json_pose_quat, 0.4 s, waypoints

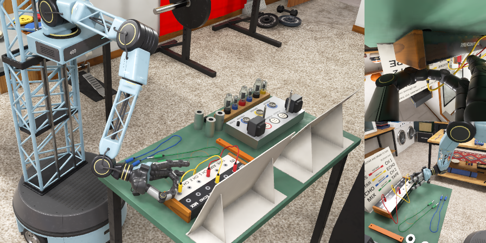R 849 -252 80, 88 41 -23, -38 91 15, 0, tips 0 -5 155, 30 100 174, 0 12 156, -30 100 174. Base. Camera 1485 -1294 1184, -43 71 -55, 83 55 5
{"arm": {"position": [0.849, -0.252, 0.080], "rotation": [0.592, -0.107, 0.778, 0.181], "gripper": 0.000, "thumb": [0.000, -0.005, 0.155], "index": [0.030, 0.100, 0.174], "middle": [0.000, 0.012, 0.156], "ring": [-0.030, 0.100, 0.174]}, "base": [0.000, 0.000, 0.000]}

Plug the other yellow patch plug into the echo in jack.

{"arm": {"position": [0.852, -0.250, 0.075], "rotation": [0.583, -0.109, 0.785, 0.180], "thumb": [0.000, -0.009, 0.157], "index": [0.030, 0.124, 0.157], "middle": [0.000, 0.009, 0.160], "ring": [-0.030, 0.125, 0.156]}}
